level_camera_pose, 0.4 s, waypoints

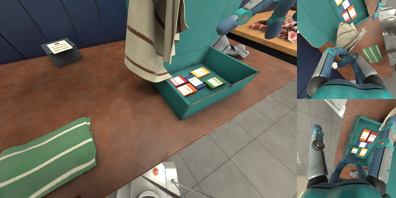R 192 54 144, 1 100 1, 4 -1 100, 93, tips 0 -77 122, 96 0 109, 0 30 123, 16 0 92. L 26 -93 229, 3 98 20, 66 13 -74, 65, tips 0 -19 97, 8 0 120, 0 -97 107, -6 0 119. Base. Head 0 52. Camera 287, 0 79 61, 100 0 0
R548514286501600501504499600093t500500500i500500500m500500500r500500500 L506477307503598520566513426065t500500500i500500500m500500500r500500500 B500500500 E500500

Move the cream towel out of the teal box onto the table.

R548514286501600501504499600092i501500499m500499500 Lt500500498i493500497m500499499r508500495 B501498524
